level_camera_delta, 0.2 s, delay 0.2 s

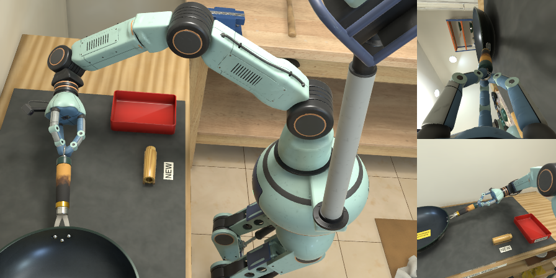R -218 967 856, 13 26 -96, 50 82 29, 0, tips 0 -7 147, -3 10 144, -7 -1 146. Base. Camera 1102, 9 72 69, 99 -13 0

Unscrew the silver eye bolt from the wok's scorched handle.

R498500499486472605499t500506497i501488498m509500497 B500500500
